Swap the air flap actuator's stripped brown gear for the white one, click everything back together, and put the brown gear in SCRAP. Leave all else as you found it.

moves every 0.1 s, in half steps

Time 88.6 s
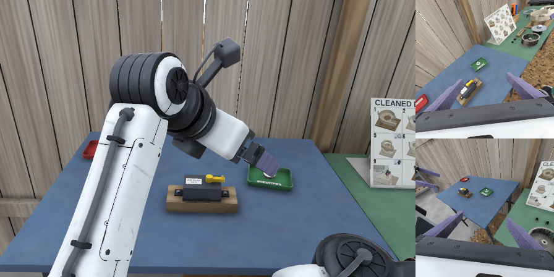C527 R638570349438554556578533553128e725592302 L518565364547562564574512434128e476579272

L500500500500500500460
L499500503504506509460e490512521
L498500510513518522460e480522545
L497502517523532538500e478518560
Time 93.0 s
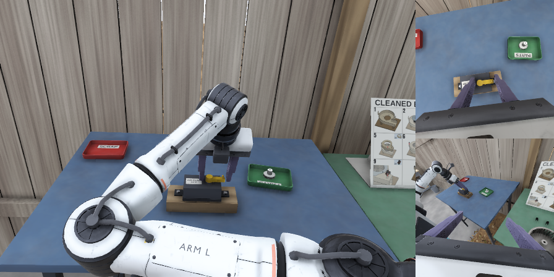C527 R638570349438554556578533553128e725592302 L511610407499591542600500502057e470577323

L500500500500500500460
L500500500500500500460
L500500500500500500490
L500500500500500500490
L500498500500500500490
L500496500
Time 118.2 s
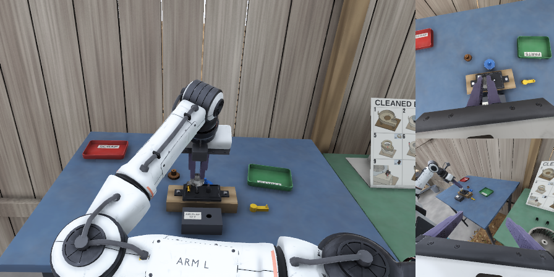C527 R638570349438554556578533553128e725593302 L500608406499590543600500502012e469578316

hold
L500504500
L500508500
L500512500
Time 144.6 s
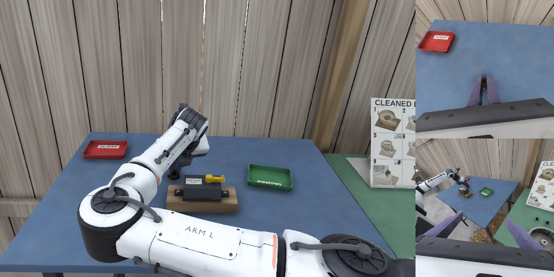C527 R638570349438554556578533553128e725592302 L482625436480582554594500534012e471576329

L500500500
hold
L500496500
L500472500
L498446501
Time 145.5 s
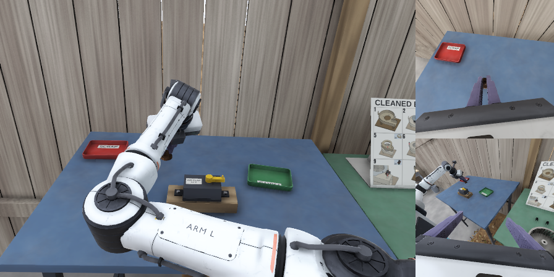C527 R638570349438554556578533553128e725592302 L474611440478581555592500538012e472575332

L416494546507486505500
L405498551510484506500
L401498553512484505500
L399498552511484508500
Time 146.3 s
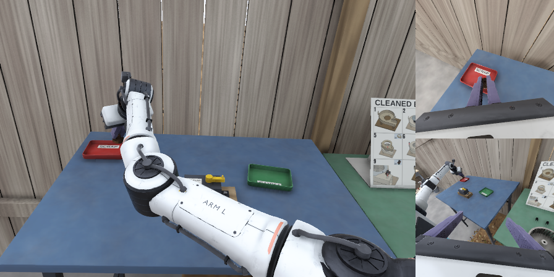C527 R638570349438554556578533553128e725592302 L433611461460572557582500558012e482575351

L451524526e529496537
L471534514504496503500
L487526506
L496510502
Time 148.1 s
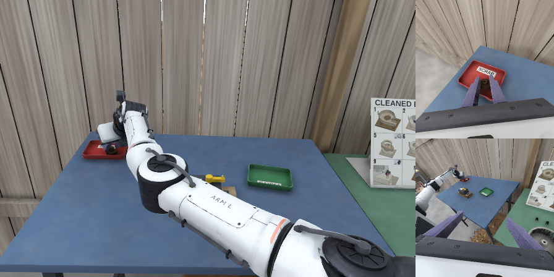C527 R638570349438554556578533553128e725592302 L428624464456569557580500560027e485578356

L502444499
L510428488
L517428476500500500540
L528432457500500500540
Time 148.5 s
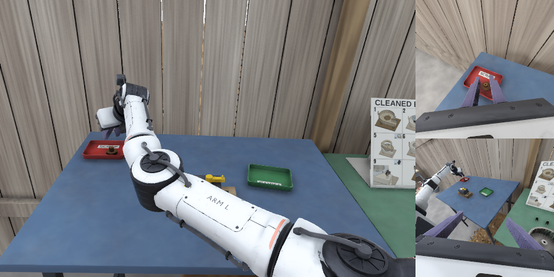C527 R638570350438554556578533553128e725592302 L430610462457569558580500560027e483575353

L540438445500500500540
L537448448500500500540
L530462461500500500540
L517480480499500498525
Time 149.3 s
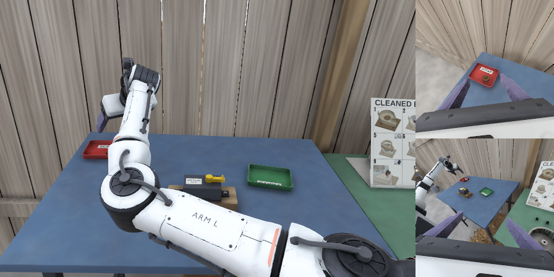C527 R638570349438554556578533553128e725592302 L438597450457569557580500560090e476574341

hold
hold
hold
hold
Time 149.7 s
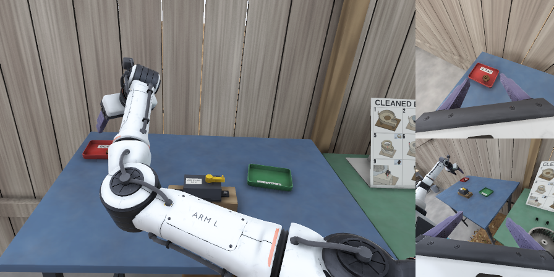C527 R638570349438554556578533553128e725592302 L438597450457570557580500560090e476574341

hold
hold
hold
hold
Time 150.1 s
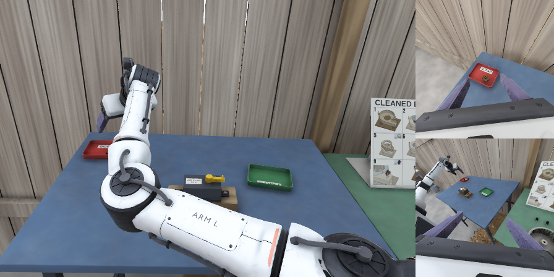C527 R638570349438554556578533553128e725592302 L438597450457570557580500560090e476574341

done
